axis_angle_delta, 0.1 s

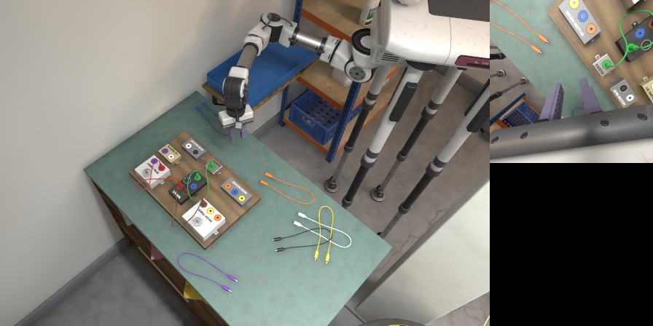R 646 299 197, -7 14 -99, 87 50 1, 28. Base. Camera 497 1159 1385, 7 -53 -84, -99 -17 2

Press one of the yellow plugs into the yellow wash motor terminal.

position: -3.0 4.8 -0.6; rotation: -0.19 -0.14 0.97 17.5
base: 0.0 0.0 0.0
